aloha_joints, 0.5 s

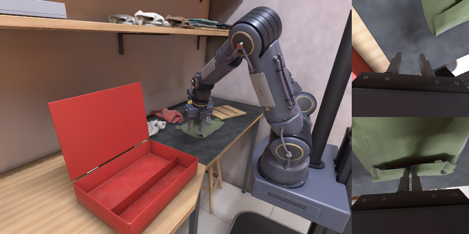R joints -14 48 2 83 -12 74 32, 456 -78 49, -34 4 -94, -11 -99 0, 6. L joints 9 21 28 115 -36 48 5, 418 135 93, 14 -10 -98, -58 -81 0, 40. Torso joints 441. Base. Camera 57 845 471, 51 -77 -38, -83 -56 2
[0.150, 0.375, 0.483, 2.010, -0.629, 0.832, 0.092, 0.37, -0.251, 0.835, 0.034, 1.442, -0.217, 1.297, 0.561, 0.05, 0.441, 0.000, 0.000, 0.000]

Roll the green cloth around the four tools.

[0.150, 0.375, 0.483, 2.010, -0.629, 0.832, 0.092, 0.37, -0.252, 0.836, 0.035, 1.441, -0.218, 1.299, 0.560, 0.05, 0.441, 0.000, 0.000, 0.000]
